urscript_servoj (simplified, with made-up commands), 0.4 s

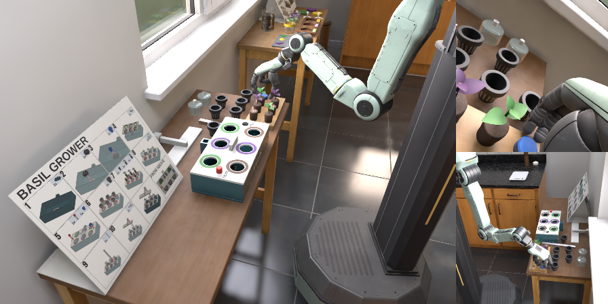R joints 45 2 115 12 -82 -17, 462 -298 44, 0 0 -100, 90 -43 0, 37, tips 20 28 149, 31 84 149, 8 84 150, -13 48 80. Torso joints 643. Base. Camera 539 1018 730, 5 -80 -60, -100 -5 -1
servoj([0.7847, 0.0333, 2.0115, 0.2029, -1.4344, -0.3036])
rq_move(172)
set_thumb([0.020, 0.028, 0.149])
set_index([0.031, 0.084, 0.149])
set_middle([0.008, 0.084, 0.150])
set_ring([-0.013, 0.048, 0.080])
set_torso([0.643])
set_base([0.000, 0.000, 0.0000])

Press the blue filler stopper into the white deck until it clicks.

servoj([0.7847, 0.0300, 2.0081, 0.2028, -1.4261, -0.3058])
rq_move(190)
set_thumb([0.020, 0.032, 0.149])
set_index([0.031, 0.080, 0.149])
set_middle([0.008, 0.079, 0.150])
set_ring([-0.013, 0.048, 0.079])
